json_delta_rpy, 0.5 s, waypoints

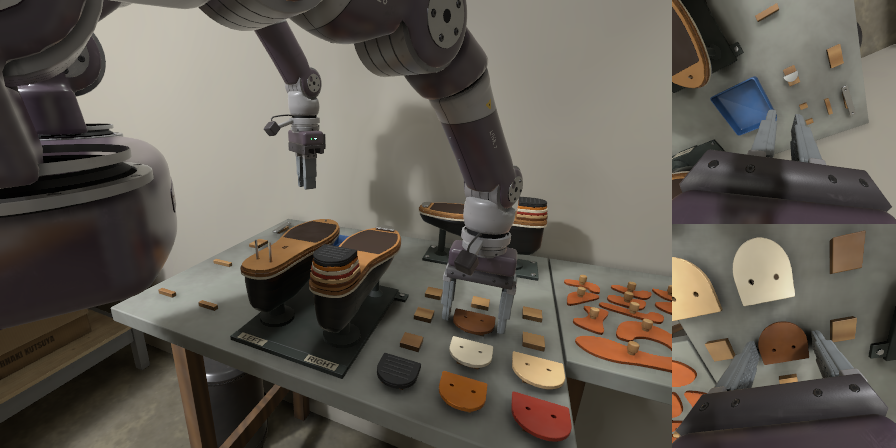R 570 -140 20, -1 1 -100, -52 85 1, 75. L 496 303 178, 0 1 -100, 5 100 1, 24. Base. Camera 107 -452 359, 50 80 -32, 85 -53 -1

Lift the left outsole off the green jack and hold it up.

{"right": {"position": {"x": -21.7, "y": 20.5, "z": 100.9}, "grip": 0.85}, "left": {"position": {"x": -0.2, "y": 0.1, "z": 0.1}}}
